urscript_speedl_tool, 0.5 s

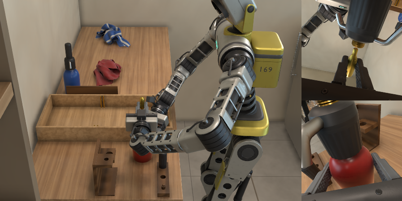R -31 976 1302, -47 36 -81, -86 0 50, 79. L -30 823 1300, 0 -10 100, -100 0 0, 17. Base. Camera 1070, 0 52 85, 100 0 0

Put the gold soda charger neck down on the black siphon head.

speedl(in_tool([0.000, 0.000, 0.000, 0.00, 0.00, 0.00]), a=5) # right
rq_move(93) # right
speedl(in_tool([0.031, 0.002, -0.005, 0.00, 0.00, 0.00]), a=5) # left
rq_move(225) # left
set_base([0.000, 0.000, 0.000])
